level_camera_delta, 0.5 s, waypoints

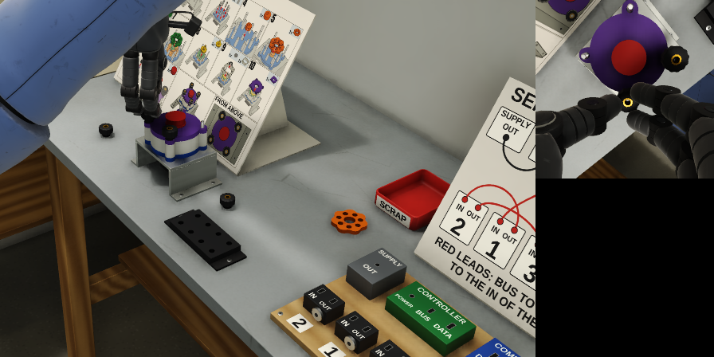R -159 699 1234, 0 100 0, -16 0 -99, 6, tips 0 -15 176, 15 15 177, -15 13 177. Camera 832, 3 56 83, 100 -5 0

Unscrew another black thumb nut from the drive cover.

R498501499500388500496t500502499i500498499m500499500
